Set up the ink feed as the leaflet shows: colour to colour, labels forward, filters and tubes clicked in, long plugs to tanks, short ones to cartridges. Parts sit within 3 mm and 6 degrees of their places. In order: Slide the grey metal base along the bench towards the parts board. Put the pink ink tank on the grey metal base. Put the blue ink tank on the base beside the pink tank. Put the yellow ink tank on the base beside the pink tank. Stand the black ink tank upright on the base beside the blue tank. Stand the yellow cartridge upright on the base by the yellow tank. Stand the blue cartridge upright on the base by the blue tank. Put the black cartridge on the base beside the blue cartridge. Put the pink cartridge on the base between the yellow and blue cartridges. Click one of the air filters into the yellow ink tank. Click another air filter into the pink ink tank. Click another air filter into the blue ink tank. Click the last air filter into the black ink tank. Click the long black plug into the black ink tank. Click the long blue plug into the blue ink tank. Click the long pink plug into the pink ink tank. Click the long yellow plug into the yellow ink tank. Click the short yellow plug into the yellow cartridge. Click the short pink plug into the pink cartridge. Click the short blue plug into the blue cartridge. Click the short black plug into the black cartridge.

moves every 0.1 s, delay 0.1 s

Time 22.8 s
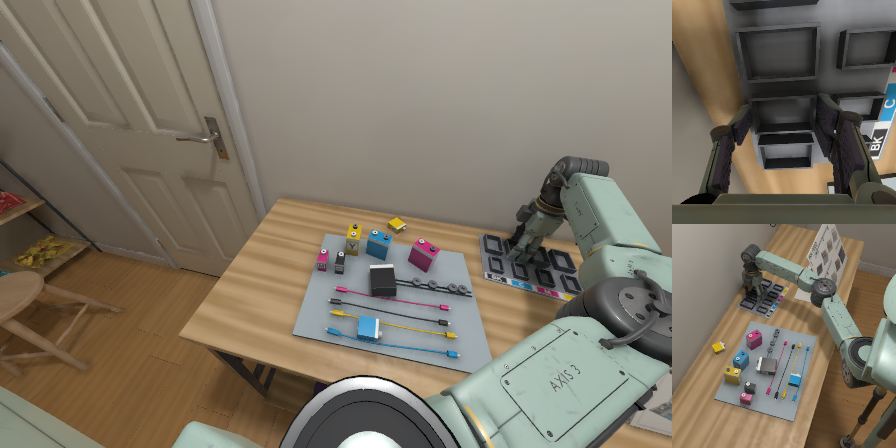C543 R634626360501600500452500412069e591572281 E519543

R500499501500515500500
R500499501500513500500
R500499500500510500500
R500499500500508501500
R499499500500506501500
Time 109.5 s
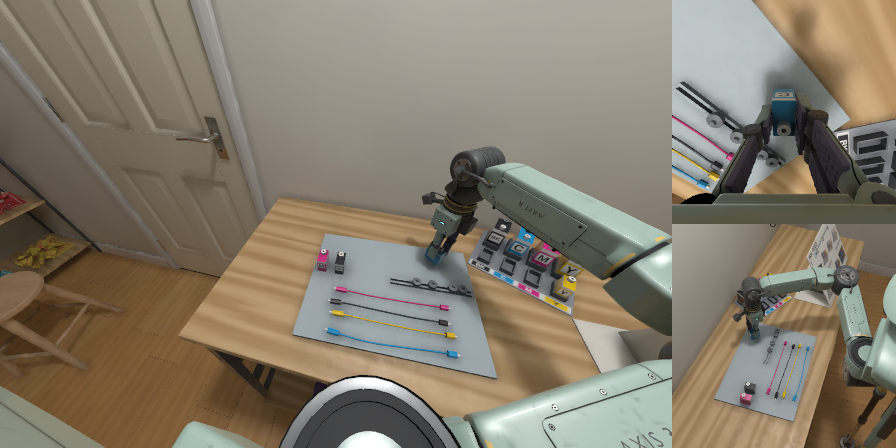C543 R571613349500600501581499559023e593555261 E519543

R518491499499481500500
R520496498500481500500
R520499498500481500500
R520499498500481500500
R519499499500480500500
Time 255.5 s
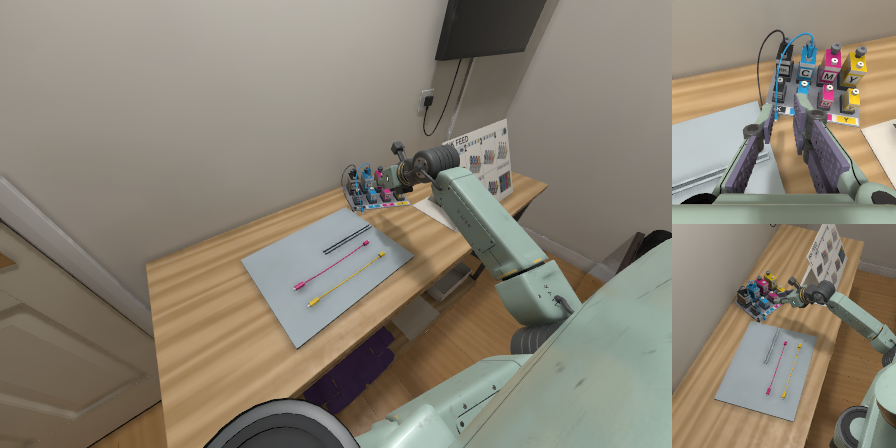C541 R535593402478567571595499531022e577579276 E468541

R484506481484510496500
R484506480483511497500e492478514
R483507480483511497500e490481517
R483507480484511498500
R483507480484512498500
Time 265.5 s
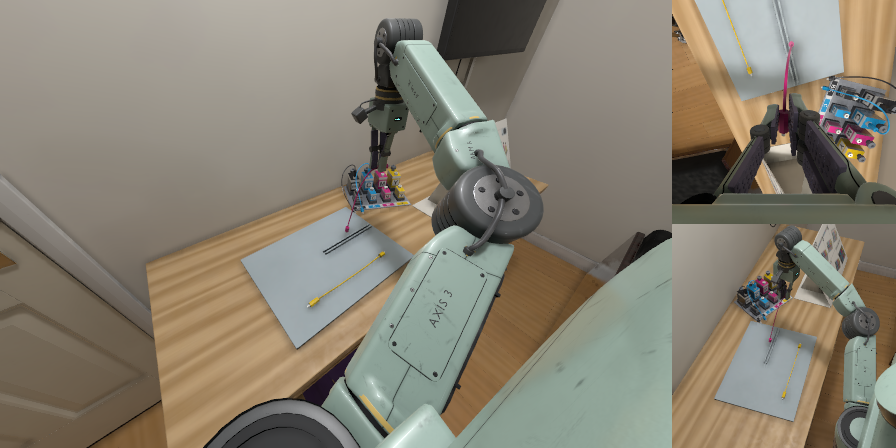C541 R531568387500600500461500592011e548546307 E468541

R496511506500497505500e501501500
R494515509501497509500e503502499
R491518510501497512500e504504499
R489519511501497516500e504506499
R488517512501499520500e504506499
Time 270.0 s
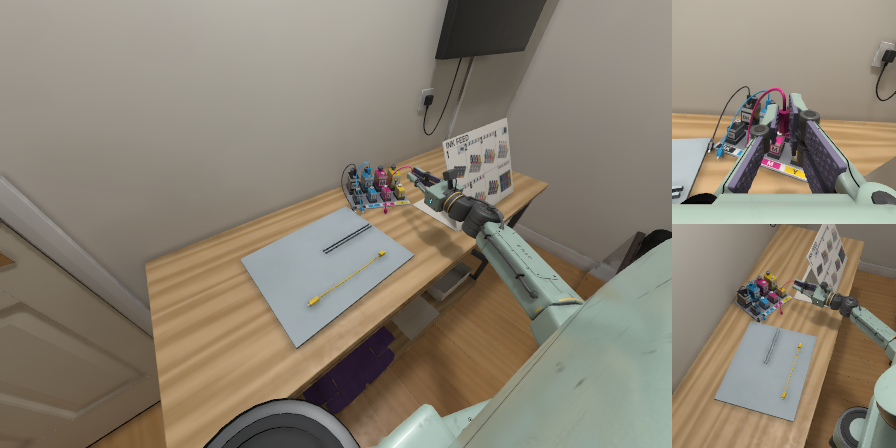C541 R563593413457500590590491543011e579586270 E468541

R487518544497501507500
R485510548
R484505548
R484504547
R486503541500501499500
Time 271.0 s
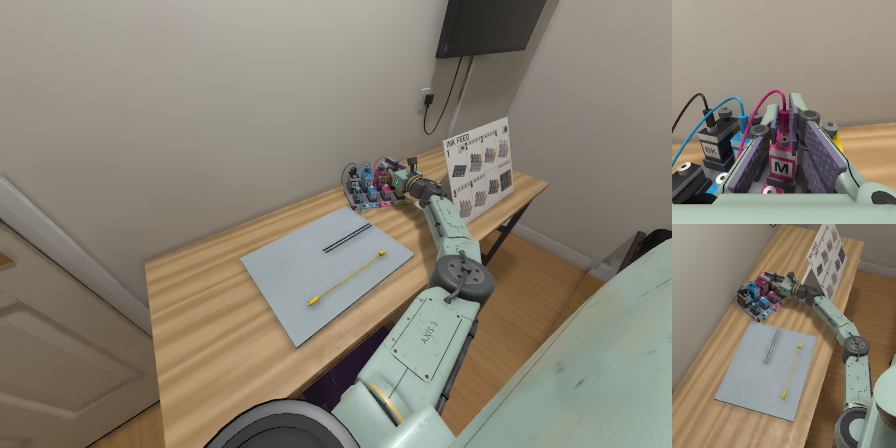C541 R550601452457500590590498543011e554590310 E468541

hold
hold
hold
hold
R501502500501500500500
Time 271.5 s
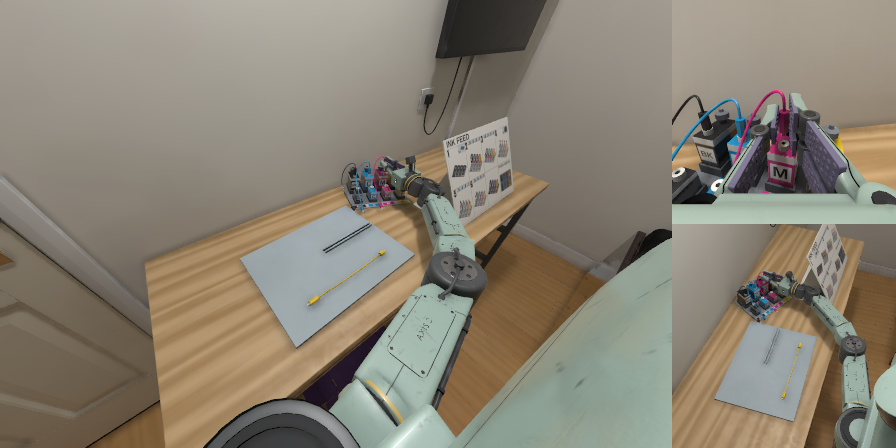C541 R550601453458500591591498542011e554590310 E468541

R501504499
R500506500501500500500
R500505500
hold
hold
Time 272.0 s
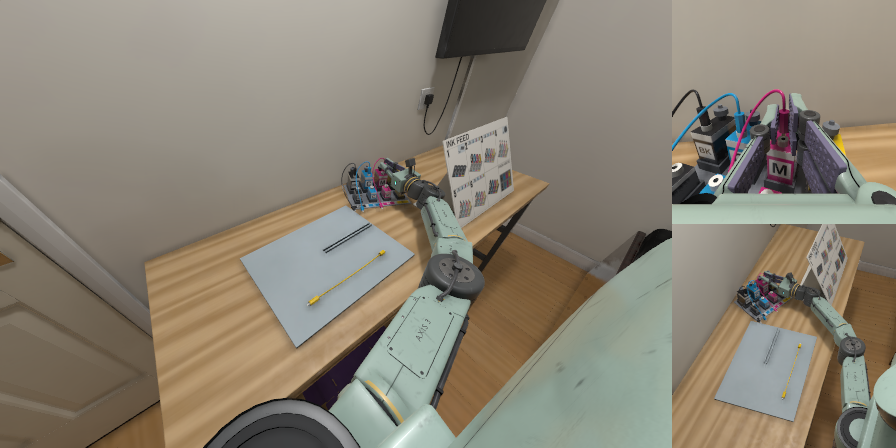C541 R550603453458498591591498542011e554592310 E468541

hold
R500501500
hold
hold
R500501500
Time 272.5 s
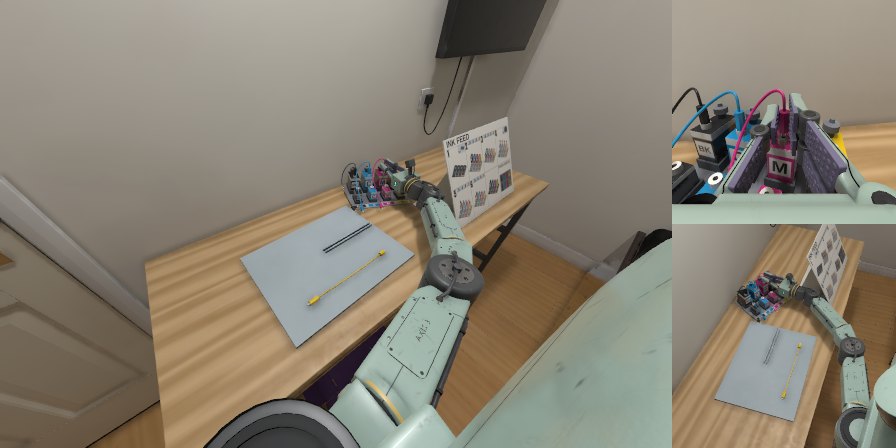C541 R550603453458498591591498542011e554593310 E468541

hold
R500502500
R500503500
R500504500
R500505500e499498501
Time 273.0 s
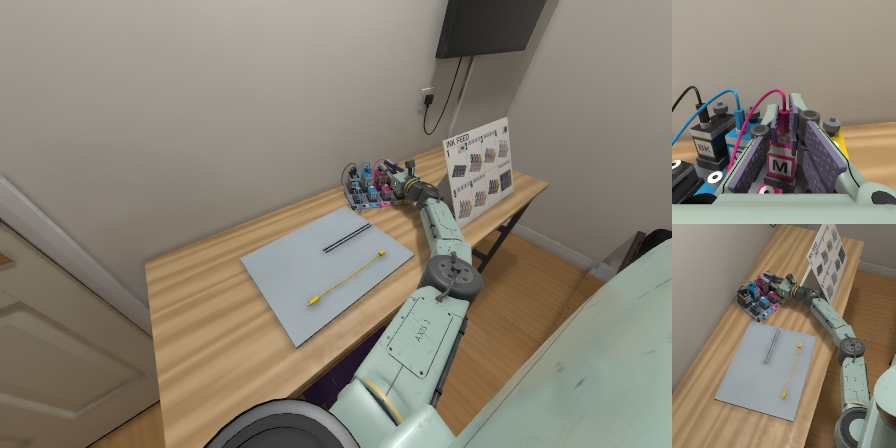C541 R550604453458498591591498542011e554593310 E468541

R500505500
R500505500
hold
hold
R500507500
R500508500
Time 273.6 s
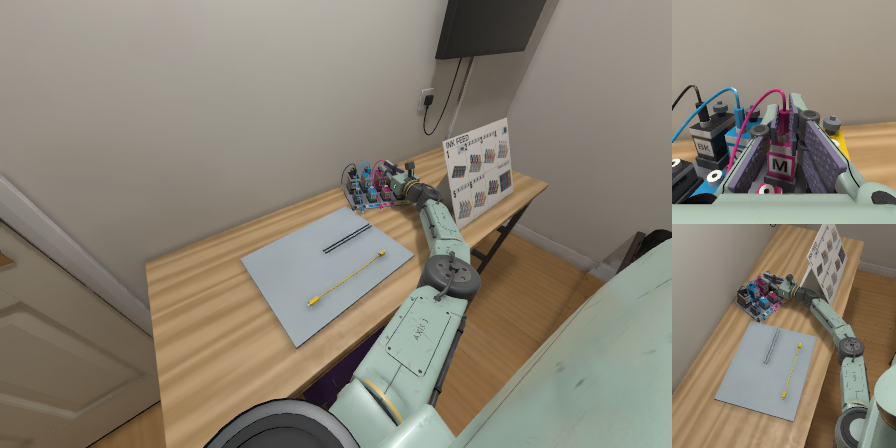C541 R550605453458498591591498542011e553593311 E468541

R500509500
R500510500
hold
hold
R500504500
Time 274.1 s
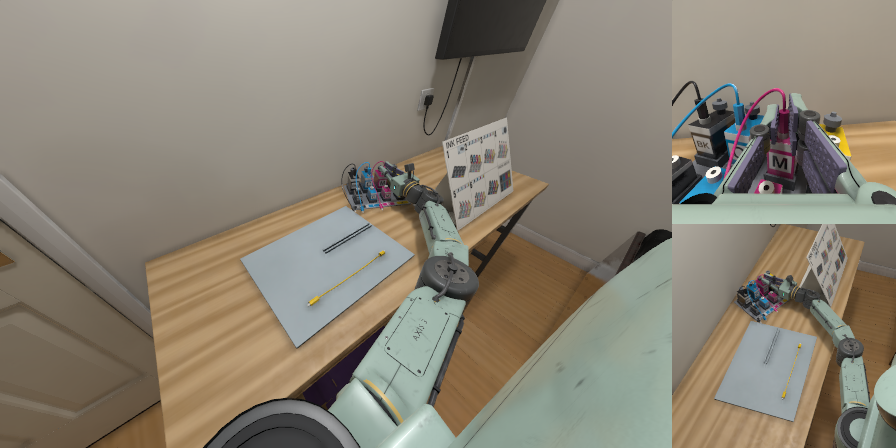C541 R551606453458497591591498542011e553594311 E468541

R500502500
R500499500
R500497500
hold
hold
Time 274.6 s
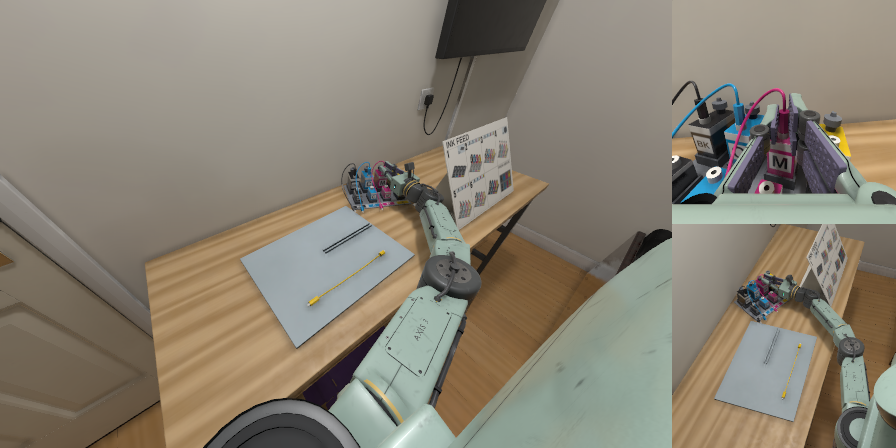C541 R550605452458499591591498542011e554593310 E468541

hold
R500501500
R500503500500500500511
hold
hold
hold
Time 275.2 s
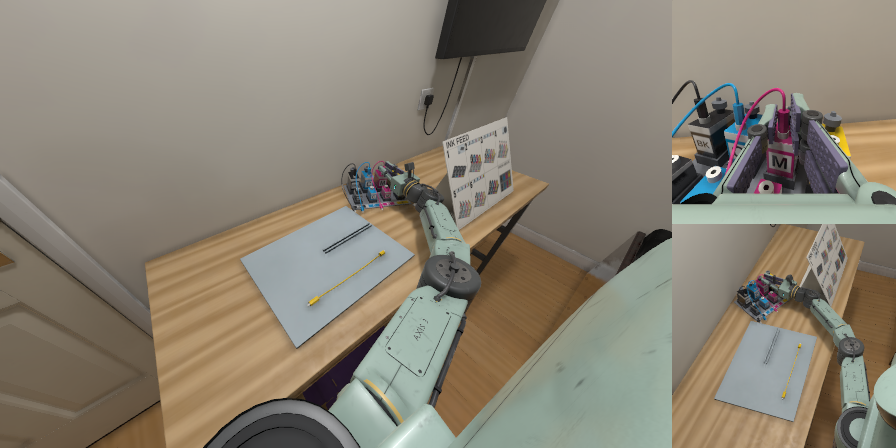C541 R551606453458499591591498542022e553593311 E468541

R501500498
R504500491
R508499483
R512496475
R514492469
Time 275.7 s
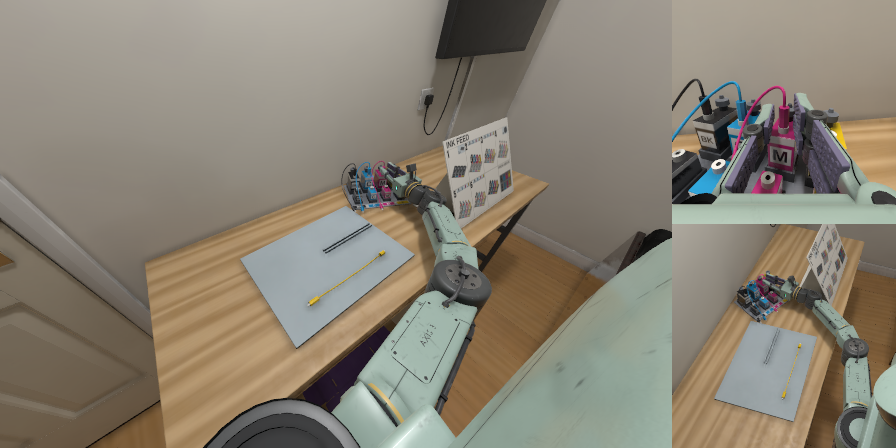C541 R553606448458499591591498542022e561593303 E468541

R517485465
R518478463
R517470464
R514465469e519474470
R511466475e513473474
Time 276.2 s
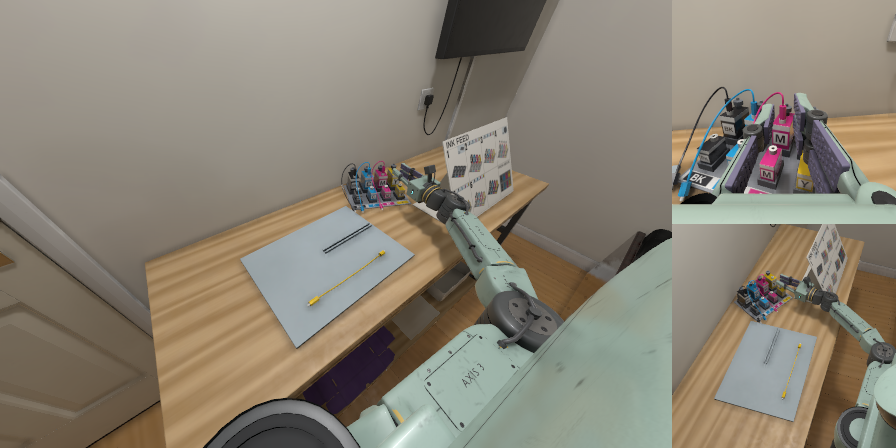C541 R561595430458499591591498542022e574586283 E468541

R509471481e509479481
R505481489
hold
hold
hold
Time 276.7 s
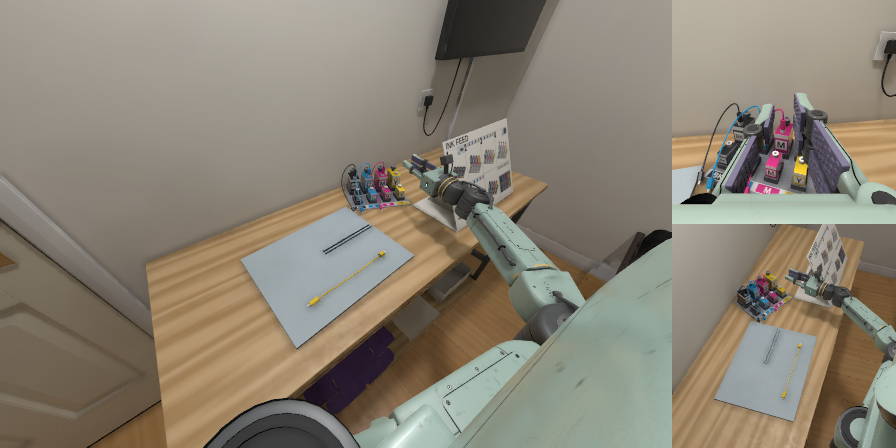C541 R564586423458499591591498542022e577581278 E468541

hold
hold
hold
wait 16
R495501493494500497500
R489504485487501494500
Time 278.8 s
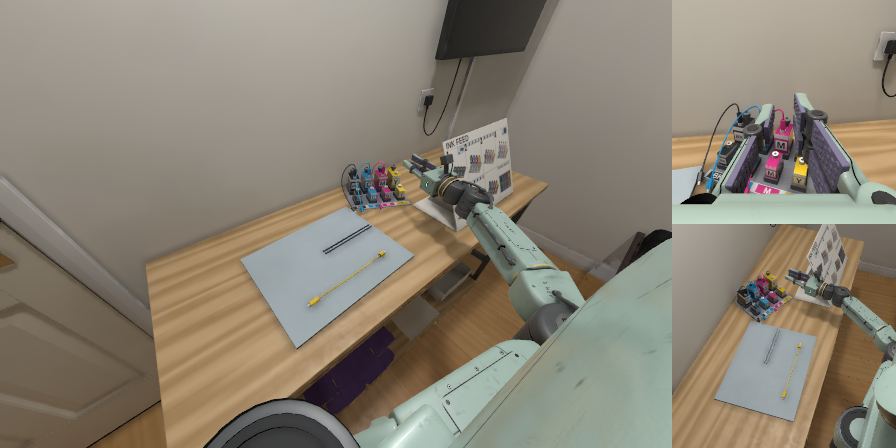C541 R563586422457502590590498543022e577578277 E468541

R486504481483503493500e505472479
R485506481482504493500e506496480
R486506481482505493500
R485505478481506492500e501477485
R484505478482506493500e505516490
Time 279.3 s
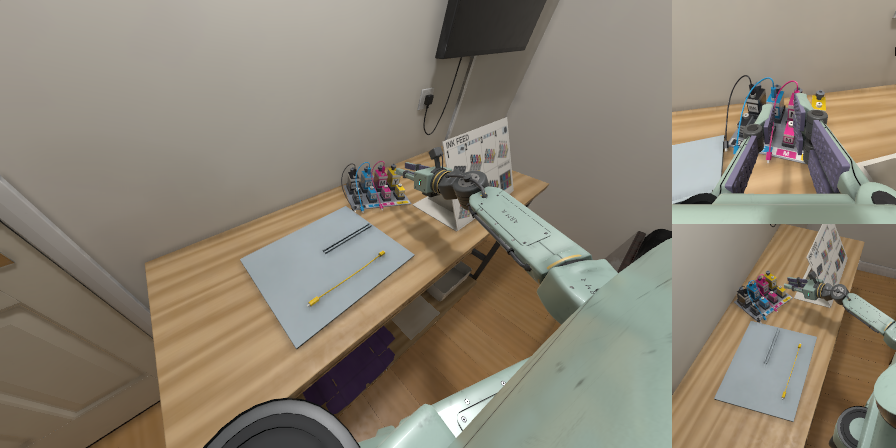C541 R556588412466533588593498537022e579565268 E468541

R486508480481507494500
R489508479480509493500e502522502
R486505477482509494500
R487509480483509496500e499540516
R485505480483508496500
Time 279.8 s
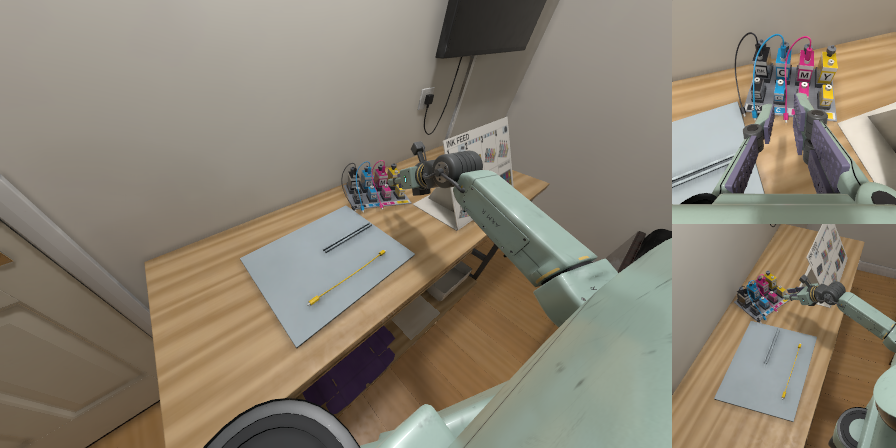C541 R547591401481562576597498525022e579574269 E468541

R486509479483509498500
R483507478483509497500
R482508477483510498500e491526529
R483508477483510499500e491534531
R484511477483511500500e491510524
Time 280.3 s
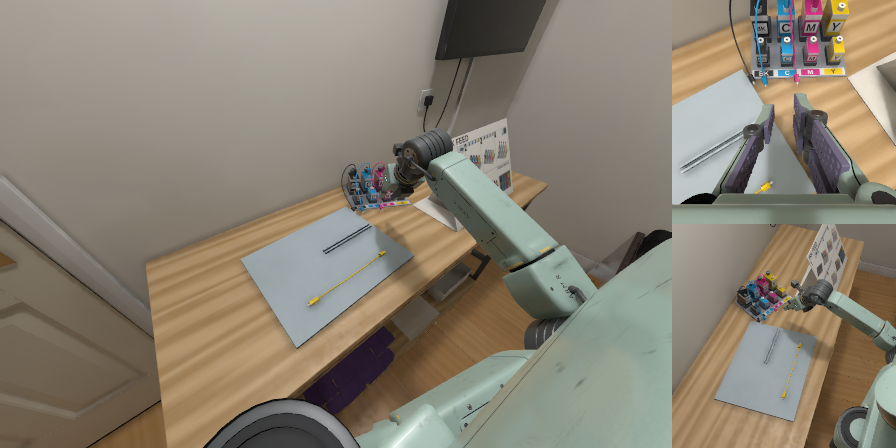C541 R539595389496582557600500508022e576580278 E468541

R483505476484511499500e493480514
R481507475484511500500
R480509475484512501500
R481509475485512502500
R480508474485512503500
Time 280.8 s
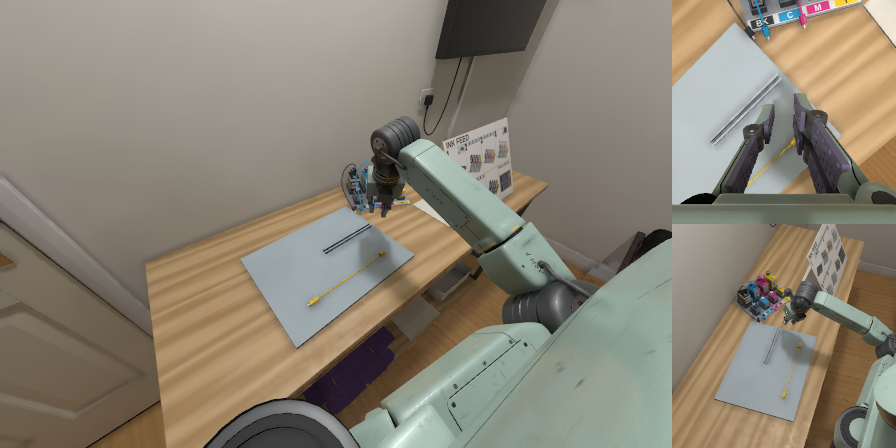C541 R530599376505595532599499487022e573571285 E468541

R479509473486513503500e494481506
R478510472487514504500e495477502
R477510471488514504500e495476500
R476511469488515505500e496481499
R474512467490516505500
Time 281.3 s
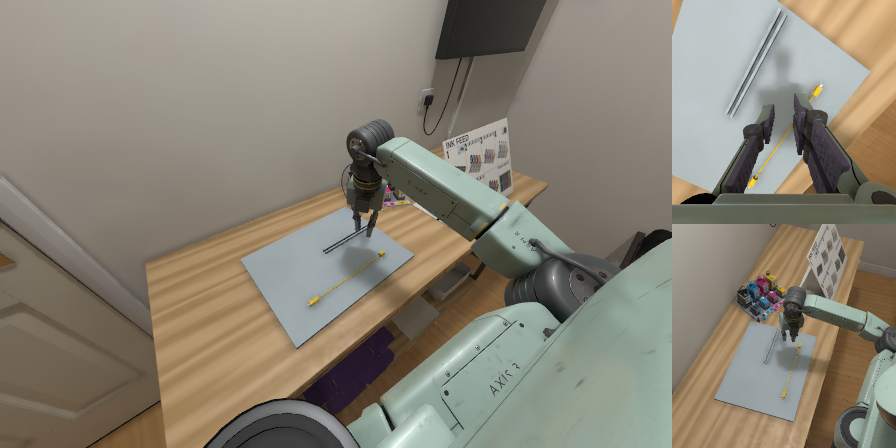C541 R518604361504599509592500462022e571561286 E468541

R473513466492516505500
R470515462494517504500
R468517460496518502500
R467517458498518501500
R467517459500516501500
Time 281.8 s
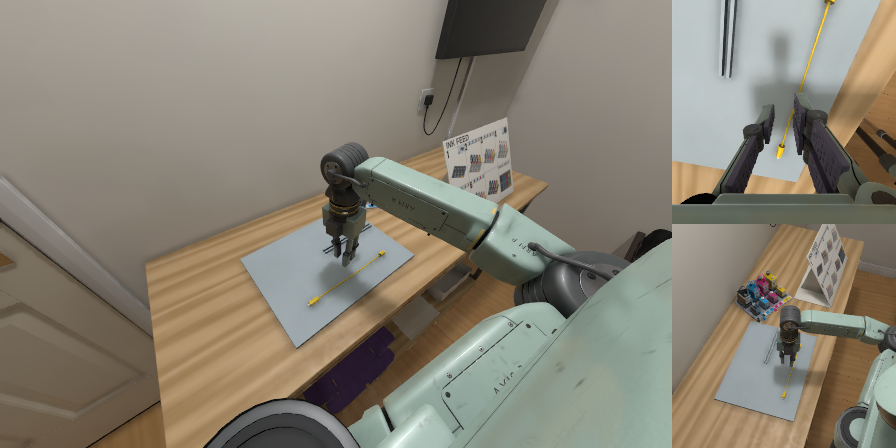C541 R503612342501600500576499435022e571560284 E468541

R471516464500513501500
R474516468499510501500
R481514476499507501500
R486512482500505501500
R492507490
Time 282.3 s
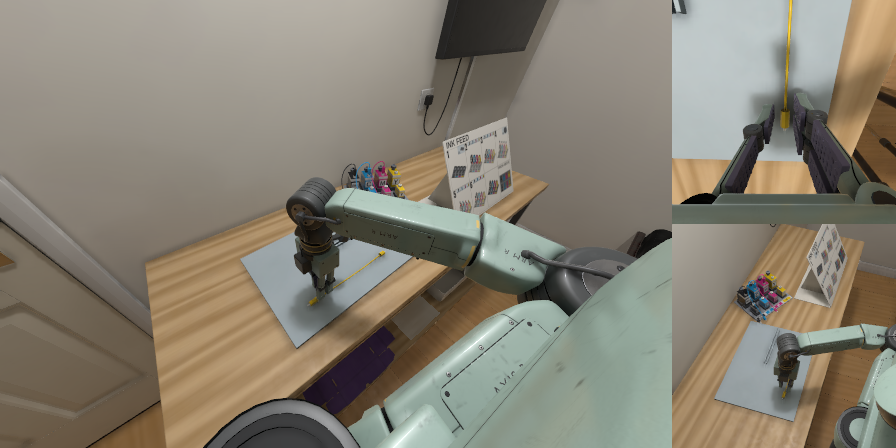C541 R491620327500600501564500423022e571558284 E468541

hold
hold
hold
hold
R500503500
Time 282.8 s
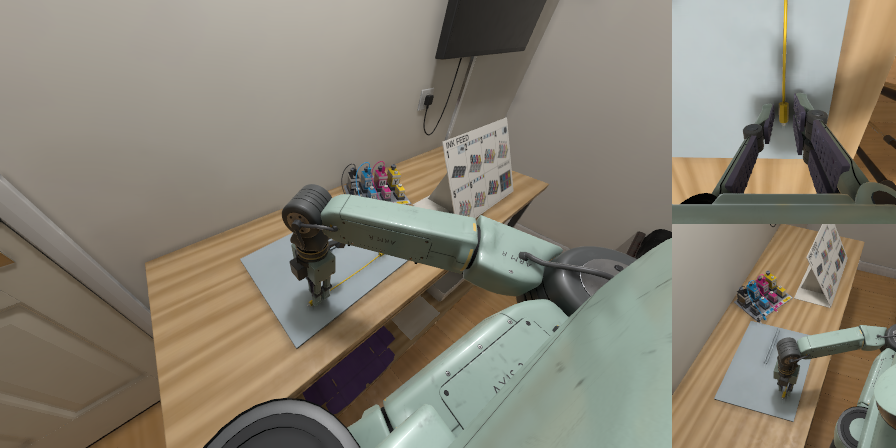C541 R490620326500600501564501423022e571558284 E468541

R500506500499501500500
R500510500
R500511501500500500500
R499511500
R500509500
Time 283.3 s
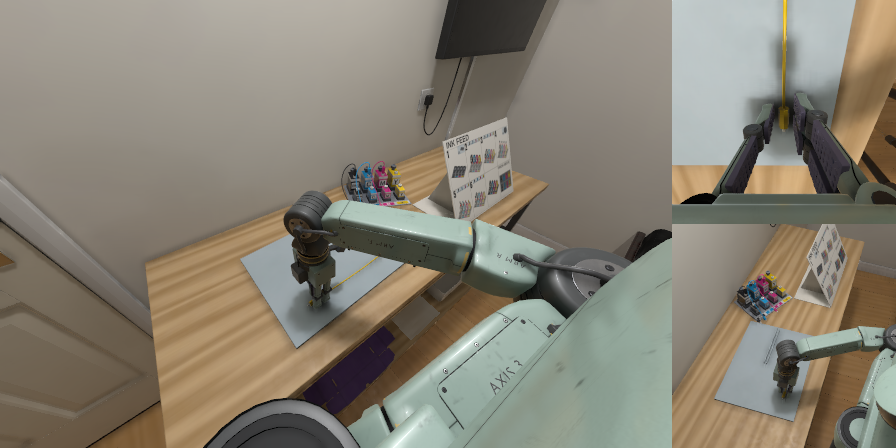C541 R490625326500600500563500423022e571560285 E468541

R500506500
R500503500e501505501
R500502500
hold
hold
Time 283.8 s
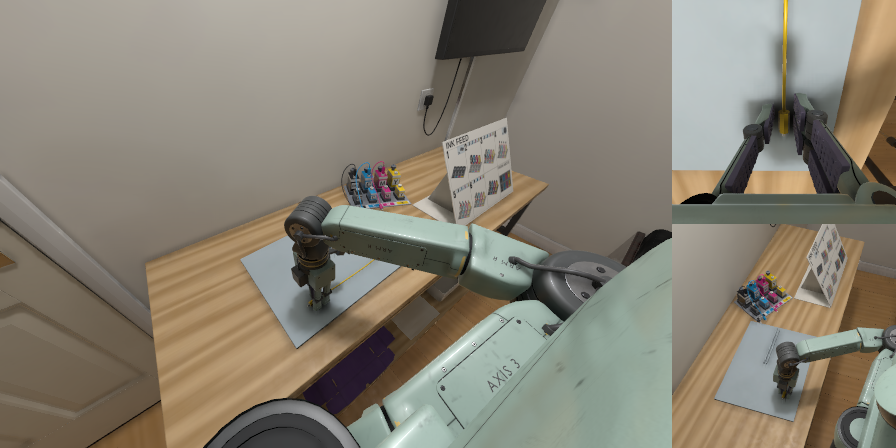C541 R490627326500600500563500423022e571562285 E468541

R500502500500500500485
hold
hold
hold
hold
hold
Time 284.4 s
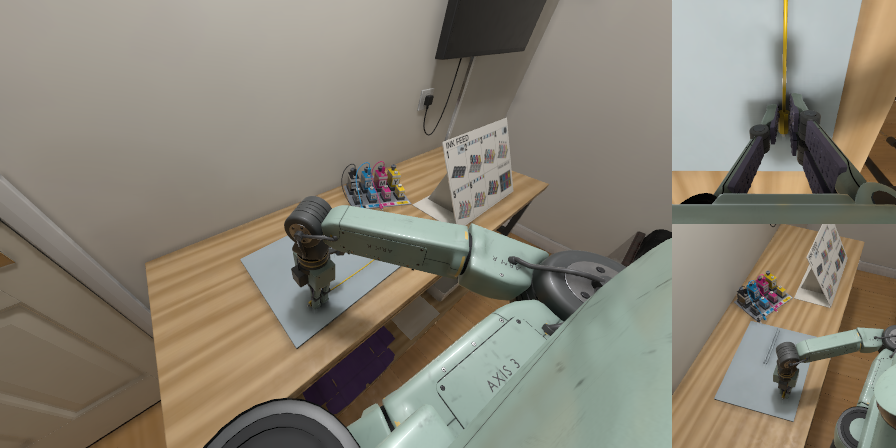C541 R490627326500600500563500423011e571562285 E468541

hold
hold
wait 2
R500489500
R500474500
R500460500
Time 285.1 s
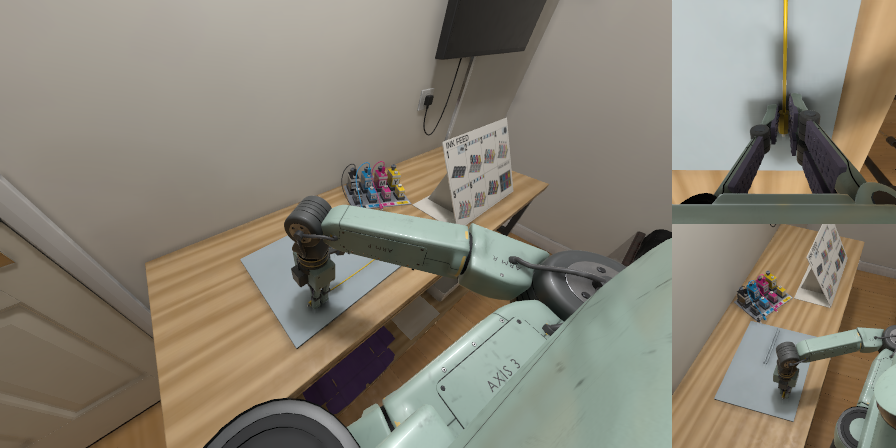C541 R490624326500600500563500423011e571559284 E468541

R500451500
R500446500
R500445500e494480497
R500444500
R501445502499499500500
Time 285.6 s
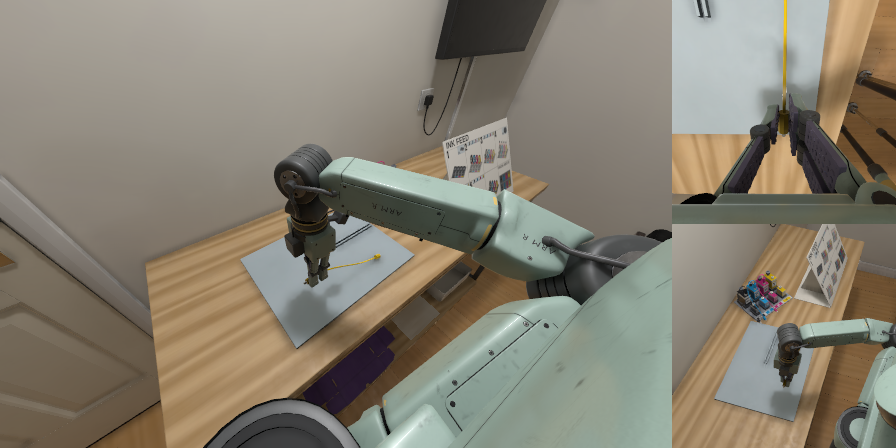C541 R490597326500600501563501422011e568548282 E468541

R505453506499496500500
R511465511500492500500
R520476518500487500500
R526483524500483500500
R529488527500481499500e501503501
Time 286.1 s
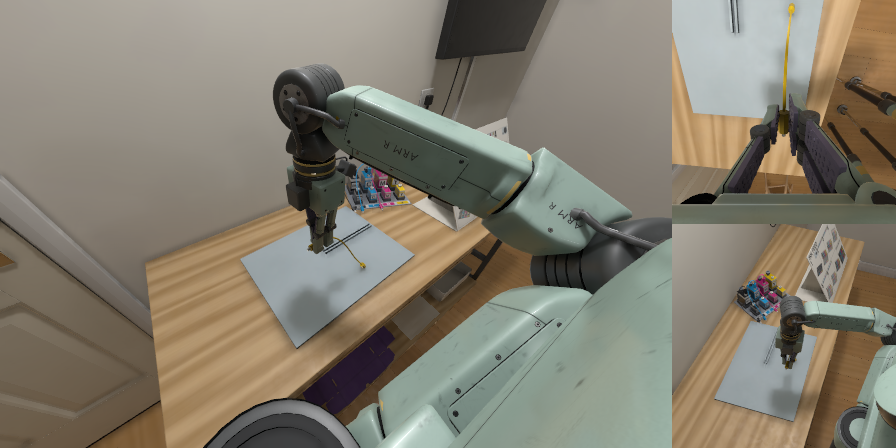C541 R496577331499600500573500432011e567546283 E468541

R530490529500480499500e500498499
R529491528501480499500e499498500
R529492528501480499500e498495499
R530492528501480499500e498497501
R530492527501481499500e498501505
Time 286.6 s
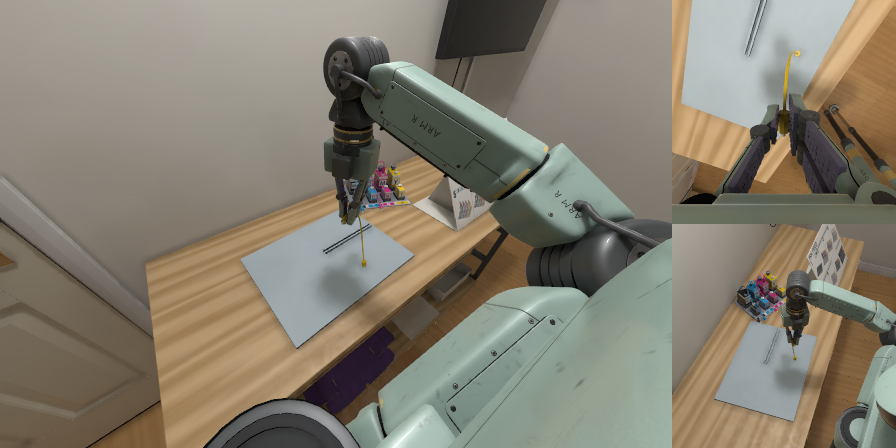C541 R512572346500600500593500462011e566545283 E468541

R530494528500480500500e497501507
R530495529500480500500e494495506
R530495528501481499500e494496507
R529495527501481499500
R529496528501480499500e493501513
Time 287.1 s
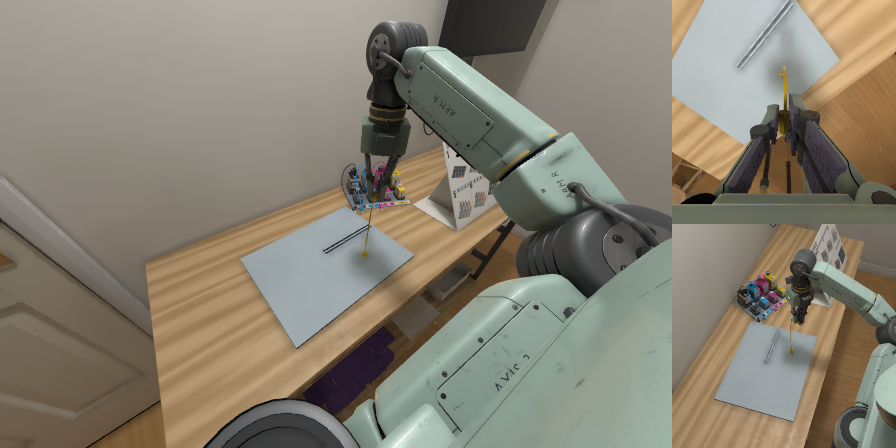C541 R527569360500600499600500496011e564545287 E468541

R529498528501480499500e491498512
R529498528501481499500
R529498527501481499500
R530499528501480499500
R529500528501480499500e484497518
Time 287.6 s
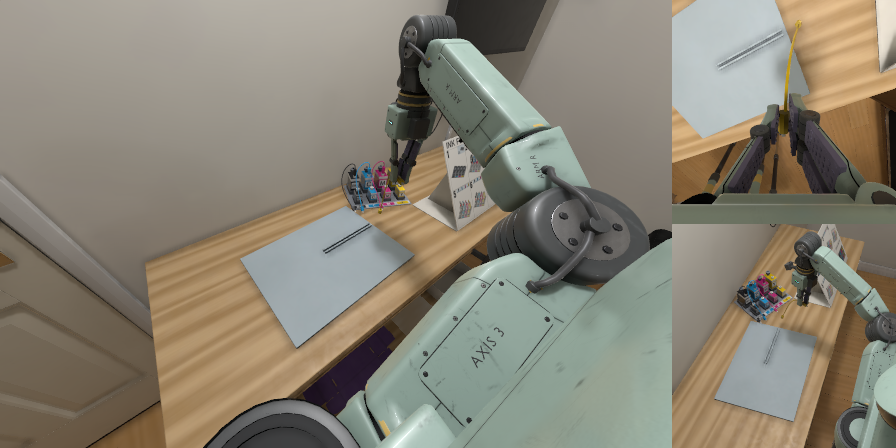C541 R542567374500600499595501531011e558545296 E468541

R528499528501481499500e481496520
R525499525501480499500e480497520
R516500516501469499500
R506500506501457499500
R501499501501450499500
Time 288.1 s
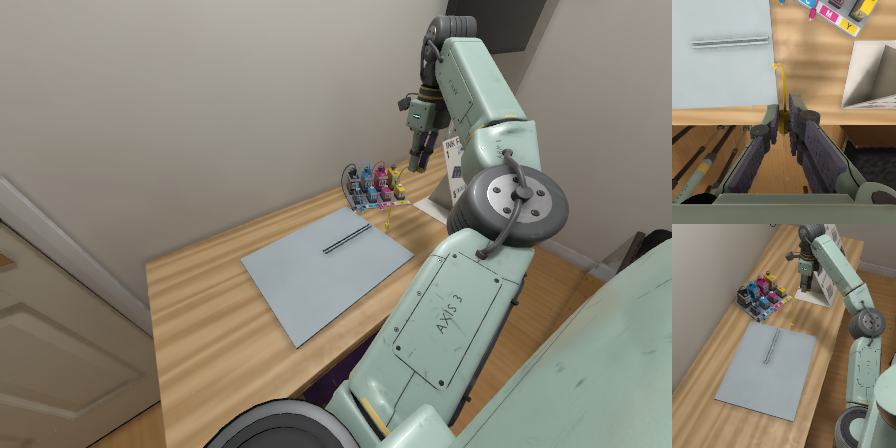C541 R554567385500600500571501571011e550544304 E468541

R500500500500449500500
R500501500500449500500
R499501500500453500500
R500500500500471500500
R500499500500489500500
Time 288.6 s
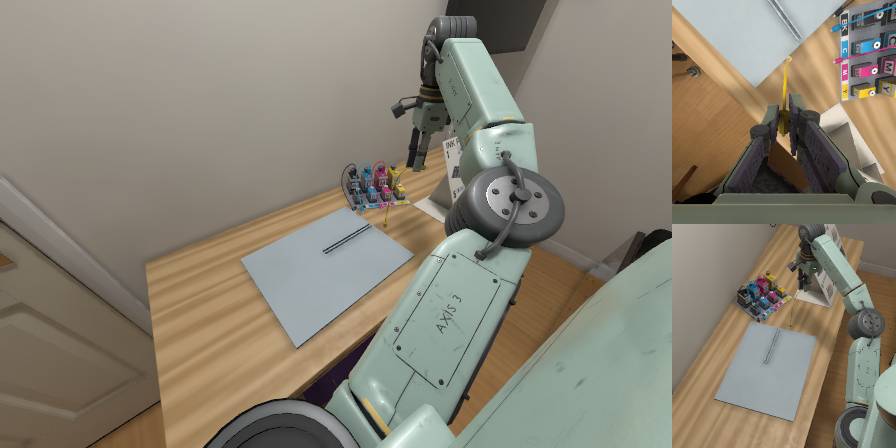C541 R554567385500600500492500600011e550545304 E468541

hold
hold
R500500500500500500500
hold
R499502501500499501500
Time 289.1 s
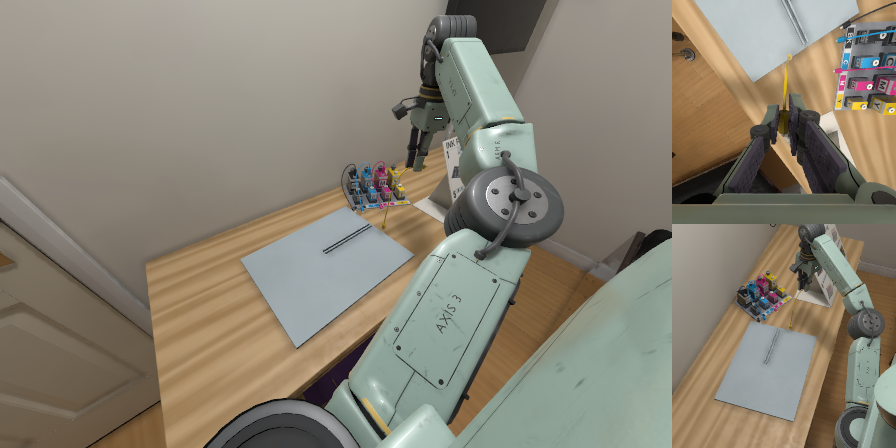C541 R554567385500600500487500599011e550545304 E468541

R498506504501498502500
R495511509502496505500e500503502
R492515514503495508500e499503503
R489518518504495512500e498505505
R486519519505495515500e499508505
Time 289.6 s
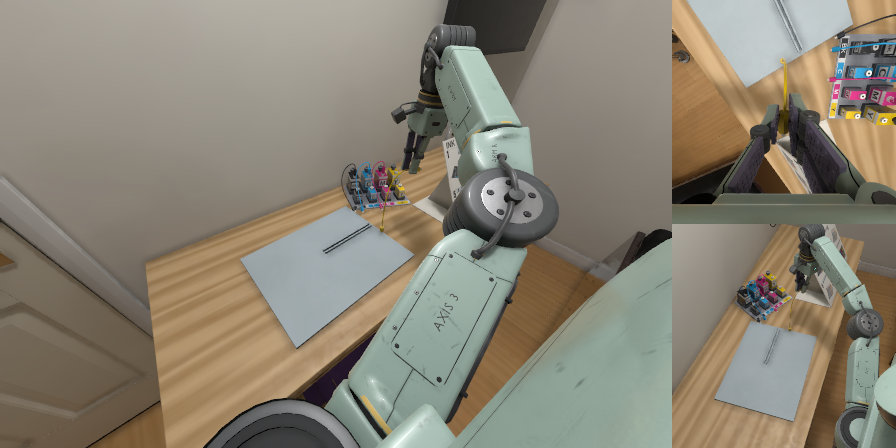C541 R551572390491600503482496598011e550547306 E468541

R485518519506497519500e501510505
R484513519507500522500e503511503
R484507519508503525500e506511500
R486503518509507527500e513513493
R490498517511512530500e525515482
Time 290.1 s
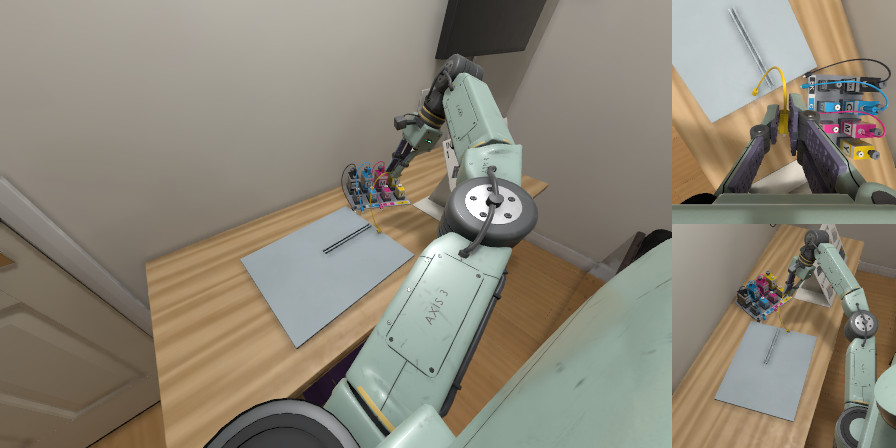C541 R543579400455588514486478596011e552553307 E468541

R497492516513516531500e534516469
R503488514515518530500e539516461
R509487511515519526500e537514457
R514488508514519522500e532512456
R519489507514520519500e527510457
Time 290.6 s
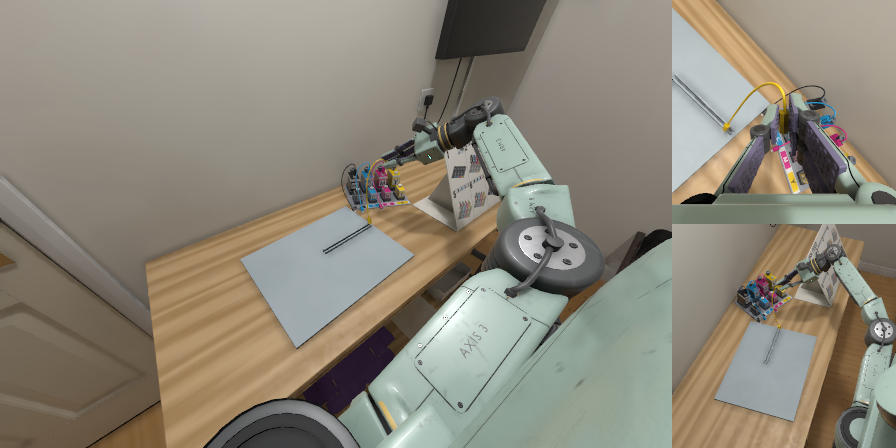C541 R543575407429552548528458586011e568559289 E468541

R523490506514520517500e523512460
R527492504514519514500e519513464
R530494502513519512500e517515467
R531497501512517509500e513516472
R531500500511516507500e510515475
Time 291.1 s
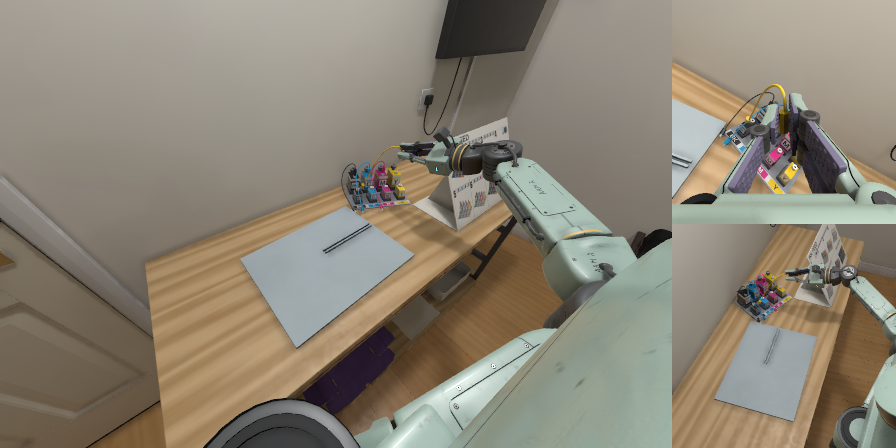C541 R556571410442519579566453559011e578566271 E468541

R530503499510515506500e508516478
R528504498508514505500
R524504497506511503500
R517504497505507502500
R510502498503504501500
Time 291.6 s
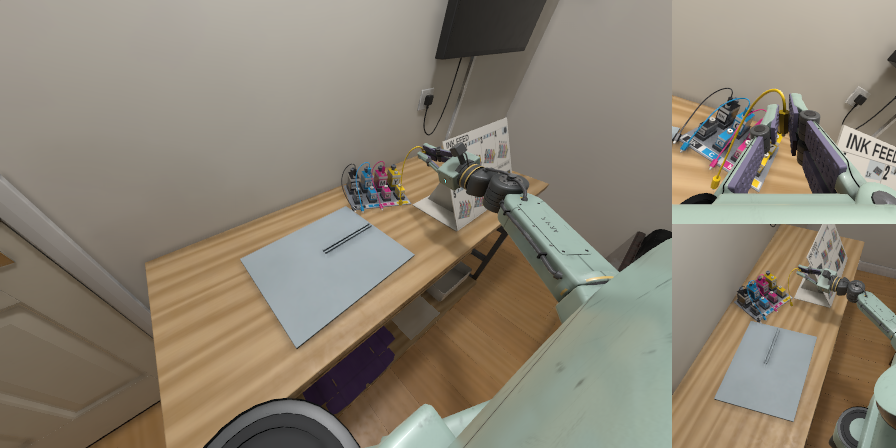C541 R570572409461502592581452535011e581575263 E468541

R503501500501502501500e500500497
Re500496501
R500500500
hold
hold
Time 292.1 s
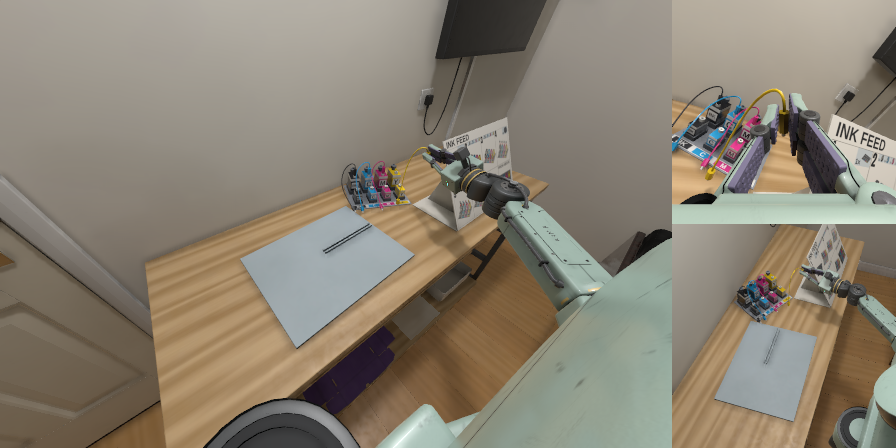C541 R572573409464500593582452532011e581575262 E468541

R501513500497500507500
R503525499495501514500
R504533500494501518500
R503533503493502518500
R500533512493503517500
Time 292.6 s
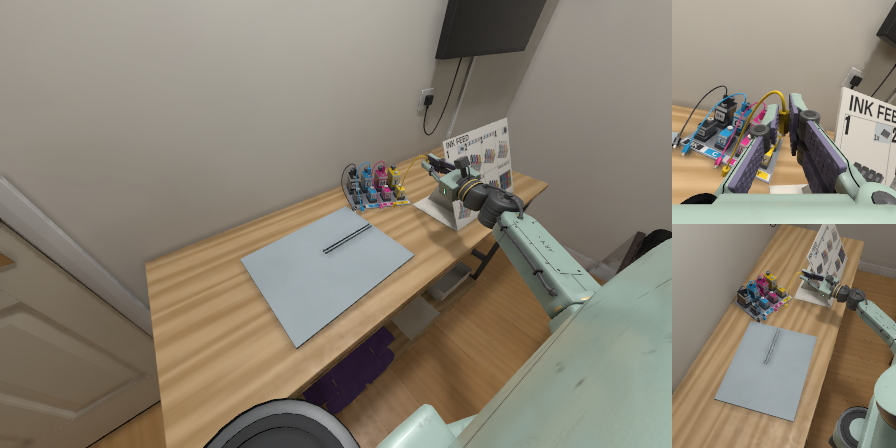C541 R573583409465500594590472533011e581582262 E468541

R498533523494504517500
R495532532495505515500
R494528538496505512500
R491518544498506507500
R490510548499507503500
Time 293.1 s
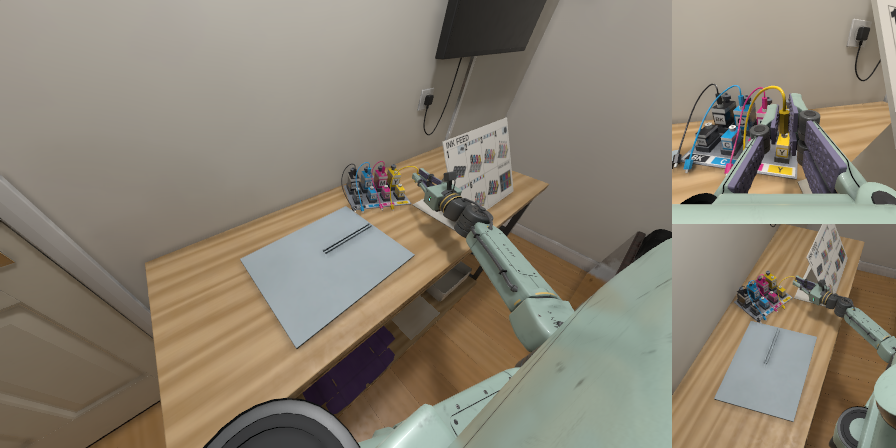C541 R571598423472500596596499528011e576592277 E468541

R489505550499507500500
R489503547500506499500
R489502543e473499543
R492502536501502498500
R494499528
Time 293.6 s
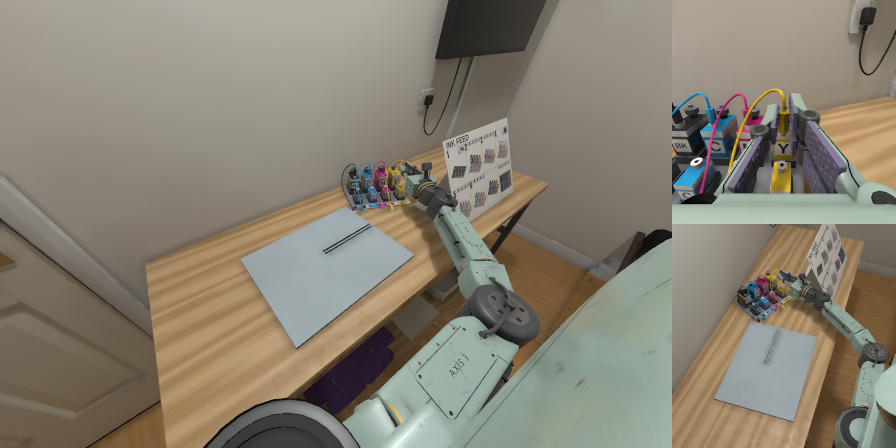C541 R566601447479500598598500521011e563593300 E468541

R495499521501501499500
R497498512
R499499504
hold
hold
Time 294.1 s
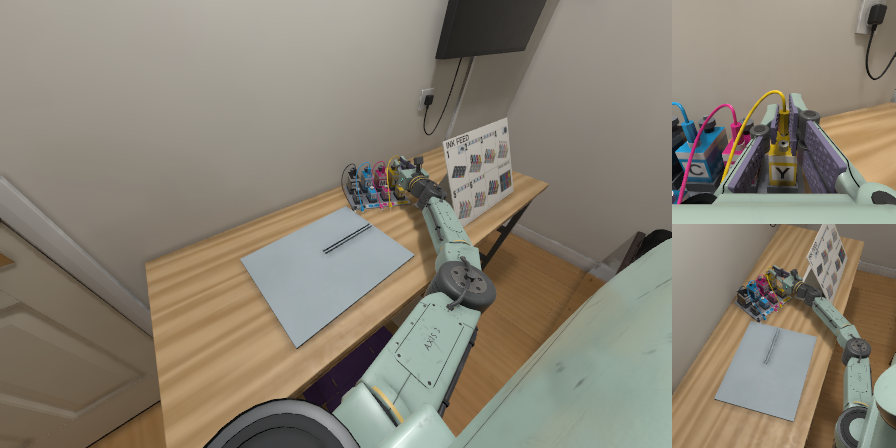C541 R564601455480499598598498520011e557593307 E468541

R500502501501500500500
R500505501
R500506501501500500500
R500505500
hold
